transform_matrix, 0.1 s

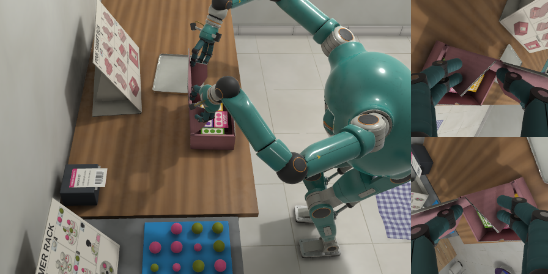R 650 -113 1013, 37 48 -80, -42 -68 -60, 47, tips 0 -32 146, 12 32 147, -12 32 147. L 651 115 1011, 37 -49 -79, 41 -68 61, 47, tips 0 32 146, 12 -32 146, -12 -32 147. Base. Camera 675 1235 2094, -3 -67 -74, -100 2 3
right matrix: 0.832 -0.416 0.366 0.650 -0.552 -0.680 0.483 -0.113 0.048 -0.604 -0.796 1.013; gripper: 0.047; thumb: 0.000 -0.032 0.146; index: 0.012 0.032 0.147; middle: -0.012 0.032 0.147
left matrix: 0.837 0.407 0.367 0.651 0.545 -0.681 -0.488 0.115 0.051 0.608 -0.792 1.011; gripper: 0.047; thumb: 0.000 0.032 0.146; index: 0.012 -0.032 0.146; middle: -0.012 -0.032 0.147
base: 0.000 0.000 0.000

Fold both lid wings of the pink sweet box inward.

right matrix: 0.846 -0.401 0.350 0.649 -0.531 -0.586 0.612 -0.115 -0.041 -0.704 -0.709 1.014; gripper: 0.049; thumb: 0.000 -0.034 0.146; middle: -0.012 0.031 0.147
left matrix: 0.851 0.395 0.347 0.652 0.524 -0.586 -0.618 0.117 -0.041 0.708 -0.705 1.013; gripper: 0.049; thumb: 0.000 0.034 0.146; middle: -0.012 -0.031 0.147
